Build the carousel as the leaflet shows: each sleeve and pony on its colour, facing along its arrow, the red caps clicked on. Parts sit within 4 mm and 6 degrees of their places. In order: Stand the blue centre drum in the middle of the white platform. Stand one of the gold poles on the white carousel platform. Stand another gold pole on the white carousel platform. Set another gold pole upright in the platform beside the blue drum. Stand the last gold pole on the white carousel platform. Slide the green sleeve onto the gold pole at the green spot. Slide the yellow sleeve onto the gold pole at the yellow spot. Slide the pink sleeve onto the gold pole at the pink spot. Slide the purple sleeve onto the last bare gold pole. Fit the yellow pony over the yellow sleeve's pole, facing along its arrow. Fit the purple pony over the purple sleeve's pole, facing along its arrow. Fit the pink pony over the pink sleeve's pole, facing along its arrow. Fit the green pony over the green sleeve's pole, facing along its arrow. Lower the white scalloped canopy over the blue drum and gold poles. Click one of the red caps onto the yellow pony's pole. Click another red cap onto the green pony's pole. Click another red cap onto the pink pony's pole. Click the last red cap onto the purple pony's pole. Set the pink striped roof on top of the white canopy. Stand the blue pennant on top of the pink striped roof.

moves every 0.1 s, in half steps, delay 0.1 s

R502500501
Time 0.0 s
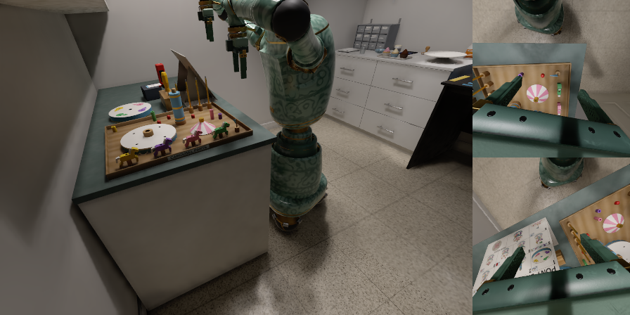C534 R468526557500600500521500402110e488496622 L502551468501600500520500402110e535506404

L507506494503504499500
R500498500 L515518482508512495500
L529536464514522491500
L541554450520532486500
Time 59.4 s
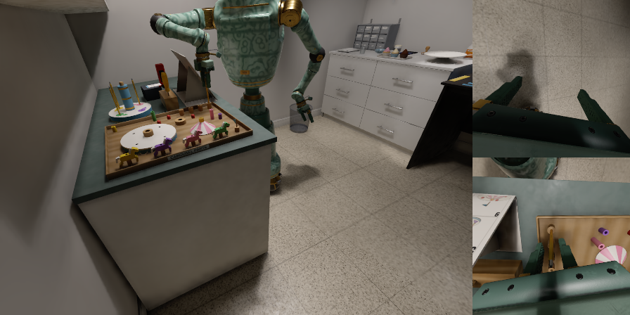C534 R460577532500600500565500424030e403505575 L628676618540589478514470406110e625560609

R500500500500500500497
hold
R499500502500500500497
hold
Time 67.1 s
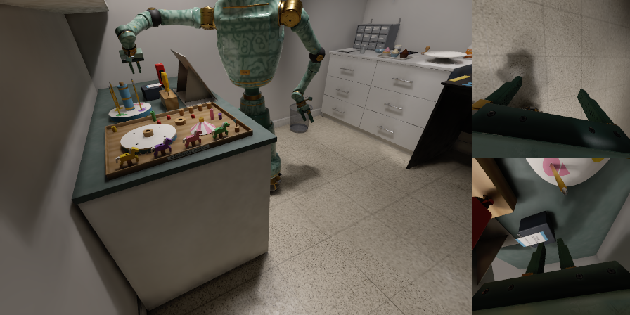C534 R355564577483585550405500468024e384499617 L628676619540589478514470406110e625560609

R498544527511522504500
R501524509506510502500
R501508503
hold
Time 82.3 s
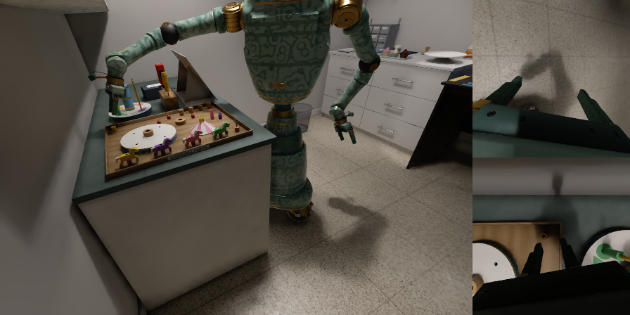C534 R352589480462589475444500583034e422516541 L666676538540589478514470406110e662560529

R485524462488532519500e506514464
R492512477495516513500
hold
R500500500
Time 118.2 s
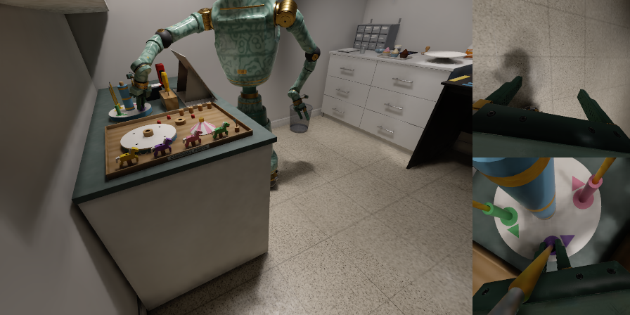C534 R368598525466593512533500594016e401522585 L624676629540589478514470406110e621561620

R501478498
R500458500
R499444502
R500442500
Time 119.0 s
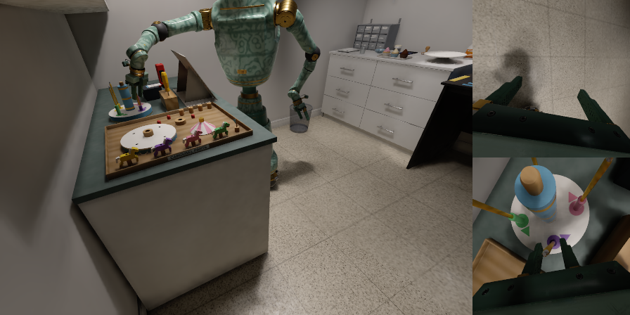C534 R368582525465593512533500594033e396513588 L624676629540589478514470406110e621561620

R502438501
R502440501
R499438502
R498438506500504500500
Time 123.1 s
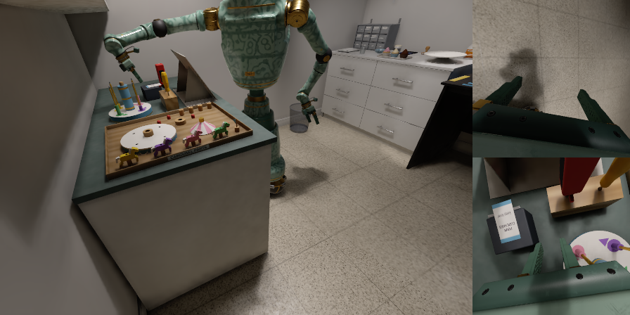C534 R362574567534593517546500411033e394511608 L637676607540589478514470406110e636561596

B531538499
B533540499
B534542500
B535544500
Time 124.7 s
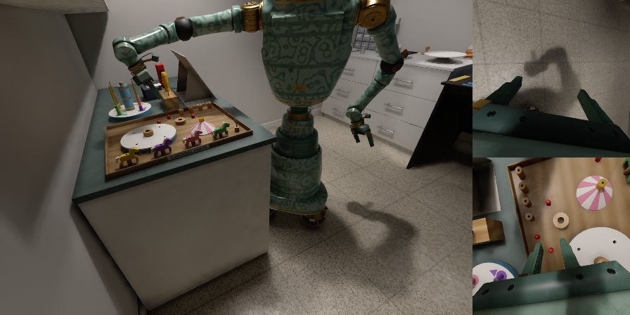C534 R412573485534593517546500411033e443511528 L688676524540589478514470406110e685561515

B540549499
B540549499
B539548500
B538547500
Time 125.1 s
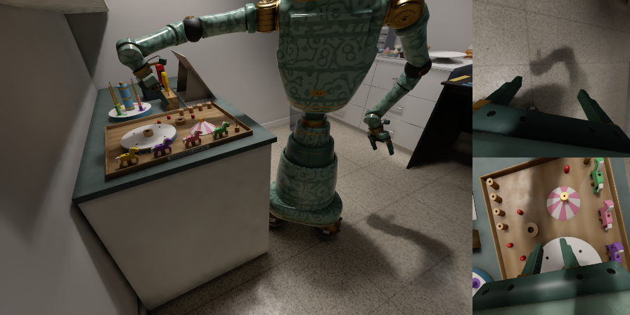C534 R426574462534593517546500411033e457511505 L701676501540589478514470406110e699561492

B536545500
B535543500
B534542500
B532539500
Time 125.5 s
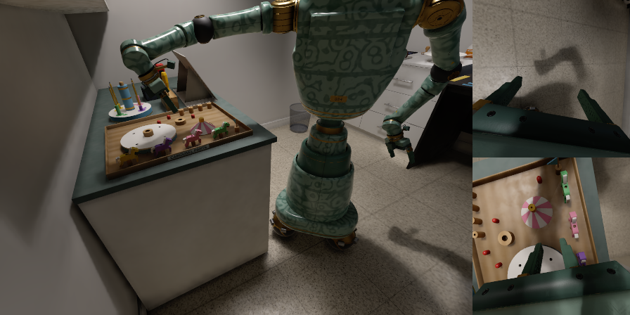C534 R440573439534593517546500411033e473511480 L716676478540589478514470406110e714561466

B530537500
B528534500
B525532499
B523529500
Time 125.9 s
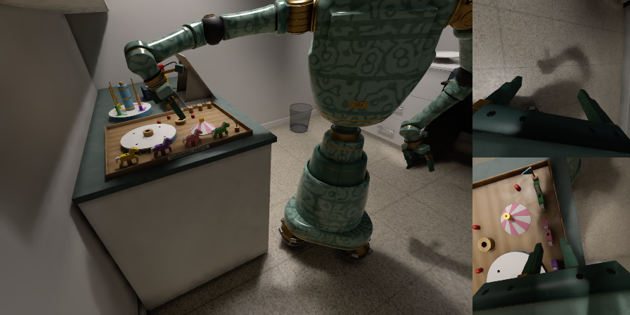C534 R449573424533593517546500411033e480511467 L724676463540589478514470406110e721561454

B522527500
B520524500
B517520500
B514517500
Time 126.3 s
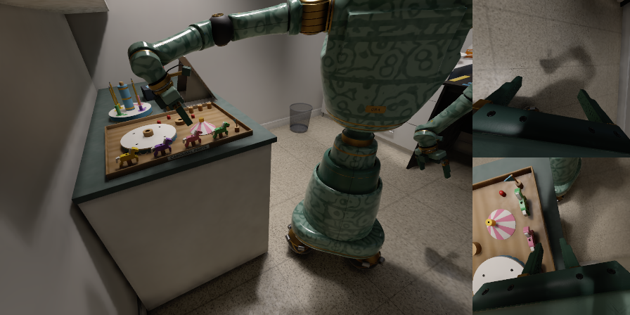C534 R458573410534593517545500411033e489511452 L733676449540589478514470406110e730561439

B511514500
B509511500
B506508500
B503505500
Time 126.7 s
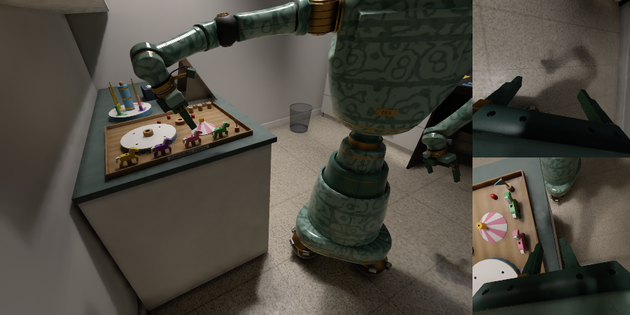C534 R461573405533593517545500411033e492511448 L736676444540589478514470406110e733561435

B503500500
B508493500
B516484500
B522477500
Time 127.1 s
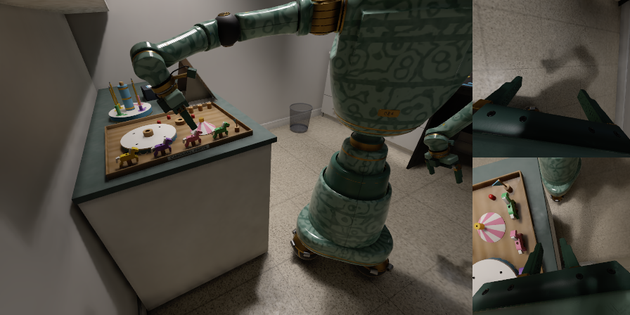C534 R461573404533593517545500411033e491511446 L736676442540589478514470406110e732561433

B525475500
B522478500
B516484500
hold
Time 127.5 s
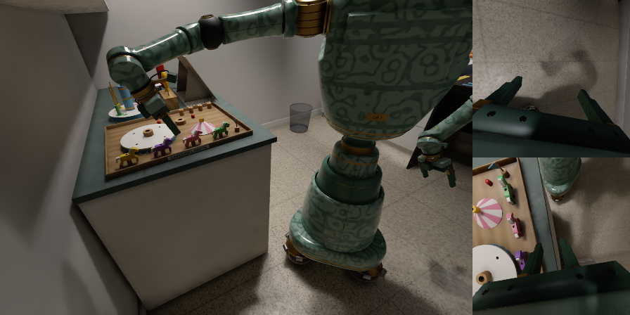C534 R448574397534593517545500411033e479511440 L723676436540589478514470406110e721561427

hold
B501499500
B502498500
B502498500
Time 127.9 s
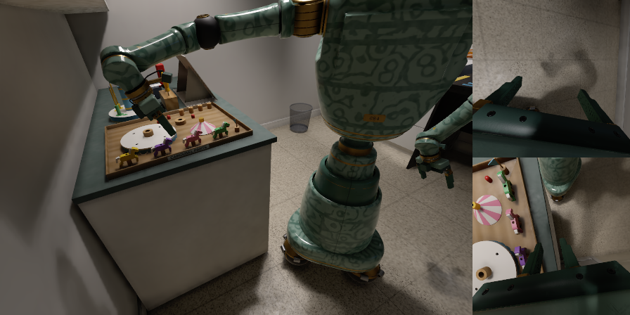C534 R446573397533593517545500411033e477511439 L721676435540589478514470406110e718561426

B503497500
B504496500
B504496500
B505496500
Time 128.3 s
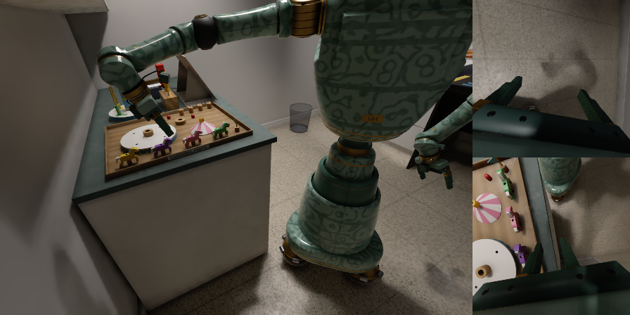C534 R444573396533593517545500411033e475511438 L719676434540589478514470406110e716561425

B506495500
B506494500
B506493500
B507493500
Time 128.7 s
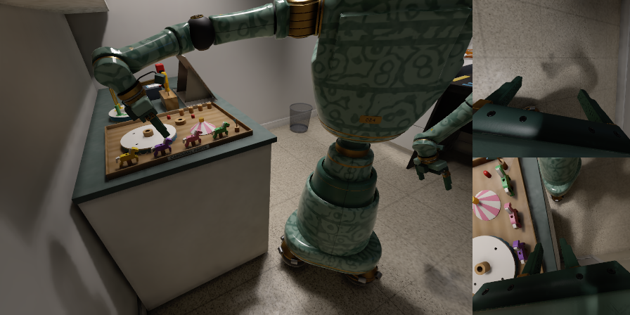C534 R441573394534593517545500411033e472511437 L717676433540589478514470406110e714561424

B507493500
B507493500
B508492500
B508492500
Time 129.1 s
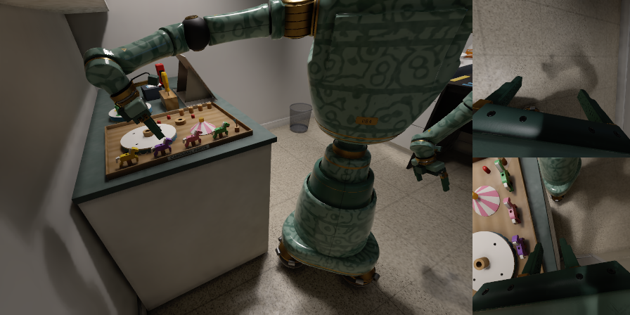C534 R437573392534593517545500411033e467511435 L712676431540589478514470406110e709561421

B508492500
B508492500
B508492500
B508492500
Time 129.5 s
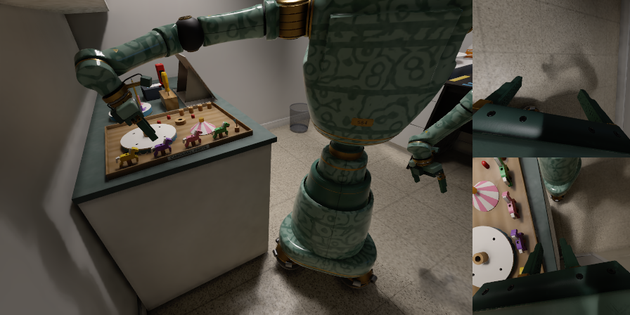C534 R433573390534593517545500411033e464511433 L709676429540589478514470406110e706561420

B508493500
B508493500
B507493500
B507493500
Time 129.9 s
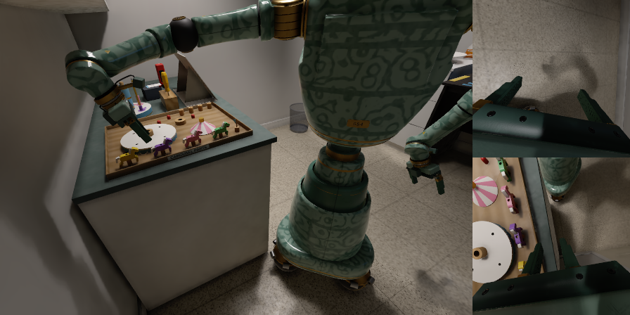C534 R429573388534593517545500411033e460511431 L705676427540589478514470406110e702561418

B507493500
B506494500
B506494500
B505495500
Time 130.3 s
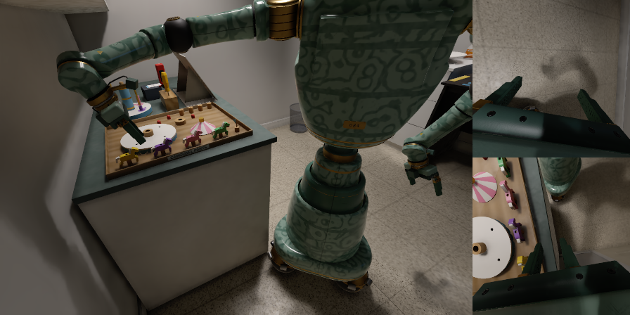C534 R426574387534593517545500411033e457511430 L701676425540589478514470406110e698561416

B505495500
B504496500
B504497500
B503497500
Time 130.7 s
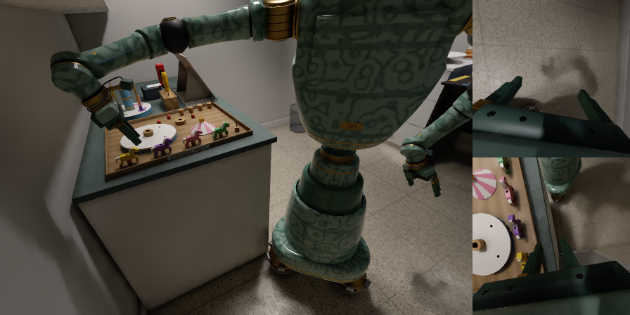C534 R423574385534593517545500411033e454511428 L698676424540589478514470406110e695561415

hold
B501498500
hold
hold
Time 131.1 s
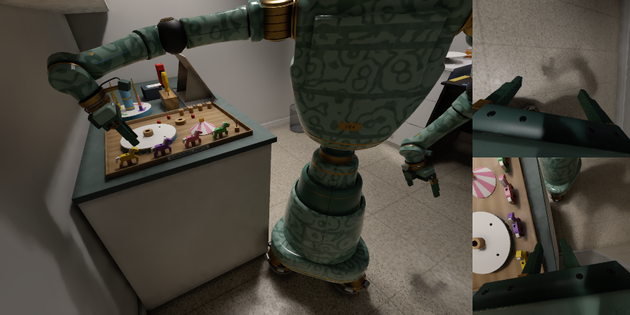C534 R422573385534593517545500411033e453511428 L697676424540589478514470406110e694561414

hold
hold
hold
hold
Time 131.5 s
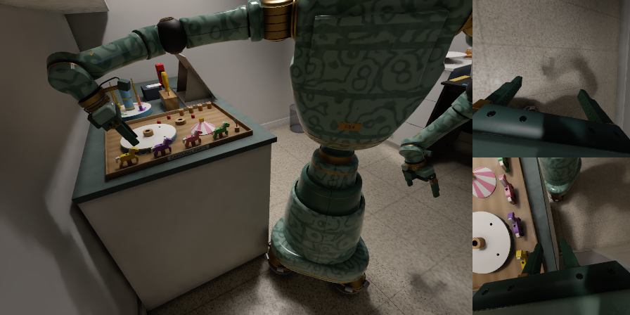C534 R422573385534593517545500411033e453511428 L697676424540589478514470406110e694561414

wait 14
Re500508500
Re501516503
Re503522503
hold
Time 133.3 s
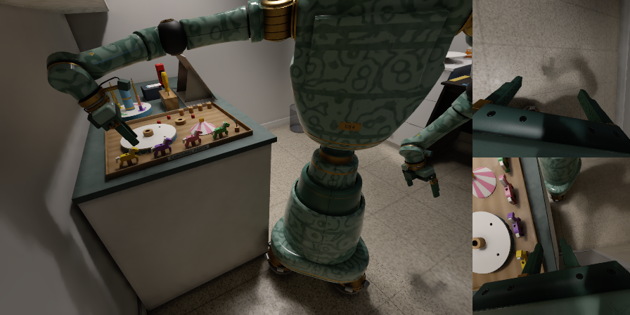C534 R422573385534593517545500411033e453512428 L697676424540589478514470406110e694561414

Re503518499
Re503522499
R500500500e504526500
Re503520497
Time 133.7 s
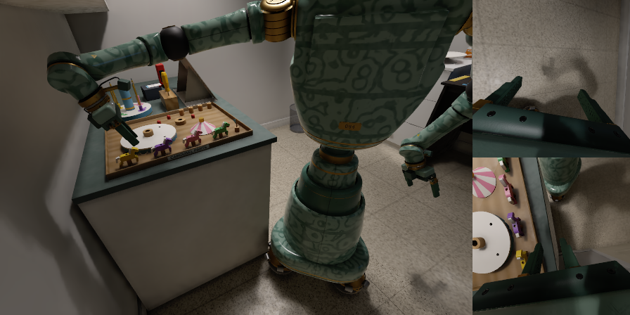C534 R422574385534593517545500411033e454517428 L697676424540589478514470406110e694561414

hold
hold
hold
R496508522
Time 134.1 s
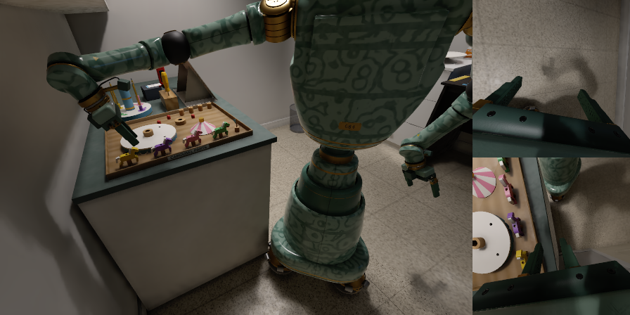C534 R422574385534593517545500411033e454519428 L697676424540589478514470406110e694561414

R490520548
R482536577502502501500
R477546594
R476550604500504500500
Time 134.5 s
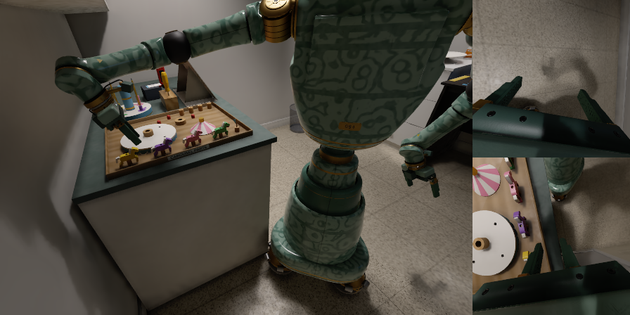C534 R420578394534593517545500411033e454519434 L697676424540589478514470406110e694561414

R474552608499504502500
R475550606499504502500
R475546600500504500500
R481538581
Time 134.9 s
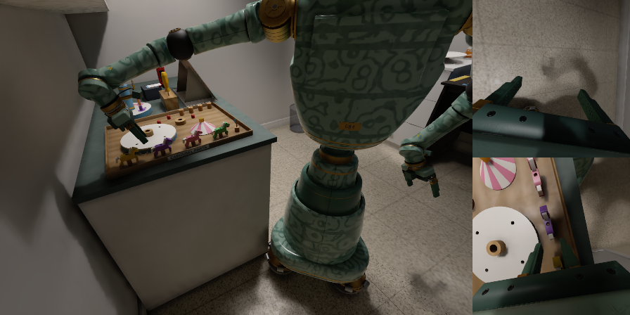C534 R415589416534593516542500409033e455518445 L697676424540589478514470406110e694561414

R487526555
R493514529
hold
hold
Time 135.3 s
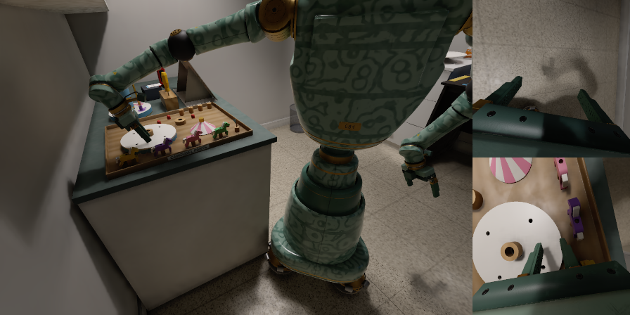C534 R411595428535593515541500409033e455519446 L697676424540589478514470406110e694561414

hold
R500494500 L500496500
R500482500e502486505 L499486497e501480520
R500468500499502502500e502472505 L499470497e499462534
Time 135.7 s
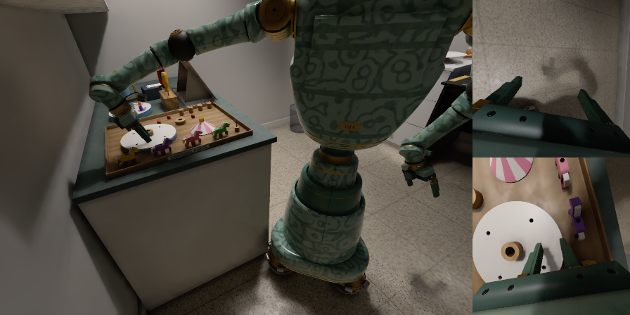C534 R411595428534593516541500409033e455518447 L697675424540589478514470406110e694559416

R502454501e502458505 L499456502e500448539
R502444501e502452505 L500446500e505440536
R500448500e502458501 L500450500e503446531
R500454500e503462499 L500454500e500450526
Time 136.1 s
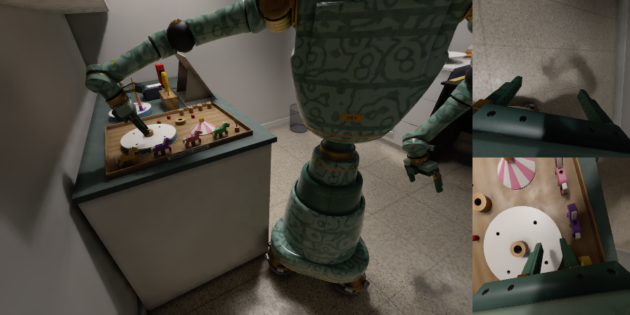C534 R411586428534593515541500409033e456511448 L697667423540589478514470406110e695550422

R502460501e503464497 L500458500e497454523
R500458500e502462494 L500456500e497452523
R500458500e502462494 L502456501e497454525
R501458498e501462496 L501456503e496452526
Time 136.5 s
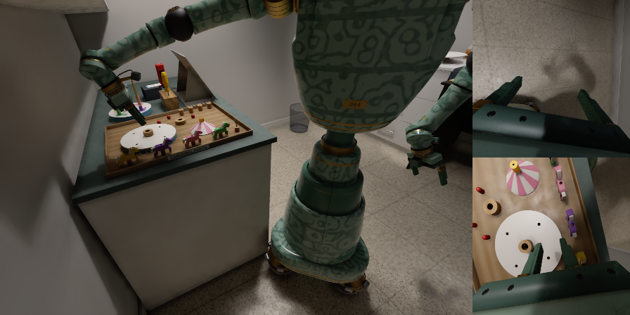C534 R411577428534593515541500409033e456503447 L697658423540589478514470406110e695540427

R502462501e502464494 L499462502e489456528
R502474501e503472488 L499472502e481466525
Le483482521
hold
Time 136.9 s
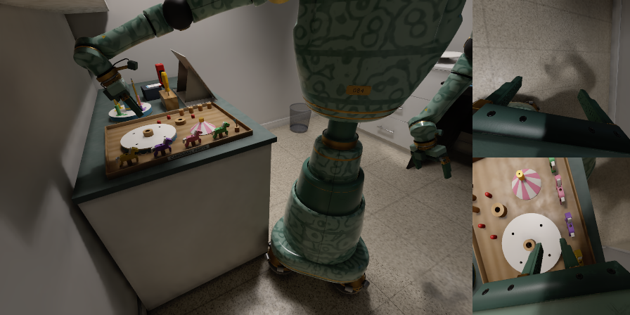C534 R411569428534593515541500409033e457496446 L697650424540589478514470406110e693532432

hold
hold
hold
B501501500
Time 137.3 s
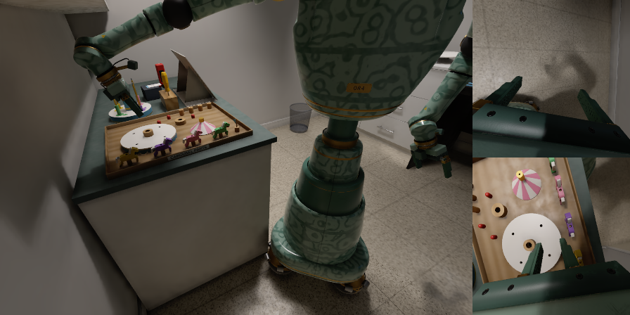C534 R412570428534593515541500409033e457496446 L697650424540589478514470406110e692531433

B506504500
B514509500
B520512500
L501500496 B521512500
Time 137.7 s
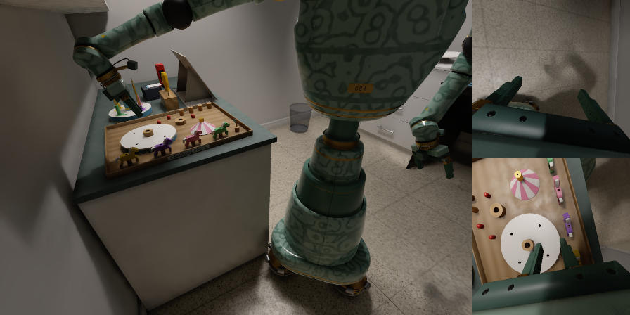C534 R412570426534593515541500409033e458496443 L698650421541589478514470406110e692531430

B515509500
B508503500
B509496500
B517490500
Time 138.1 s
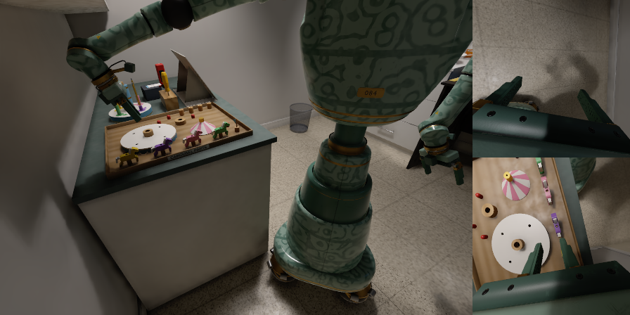C534 R414569418534593516541501409033e459496436 L699650413540589478514470406110e694531423

R495502496501500498500 B526485500
B531483501
B530483501
B525486501
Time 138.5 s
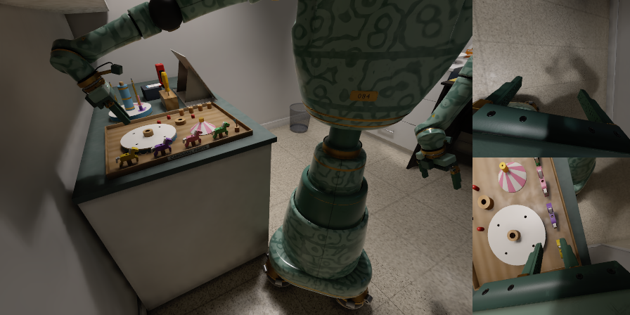C534 R405569410534593515541500409033e450496428 L691650406540589478514470406110e685531416

B517490500
hold
hold
hold
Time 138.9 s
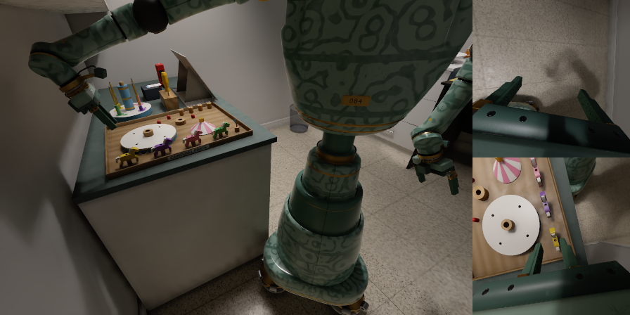C534 R398570405534593516541500409033e444496422 L684650401541589478514470406110e679531411

R502498501
hold
hold
hold
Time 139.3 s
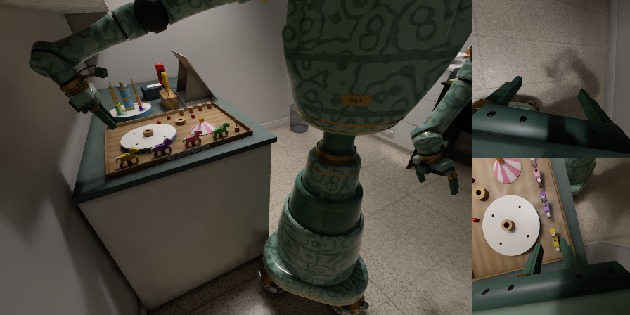C534 R398569405534593516541500409033e444496422 L684650401541589478514470406110e679531411

R502500501500498500500
R499504497501490498500
R498510495501480496500
R499512493501470496500
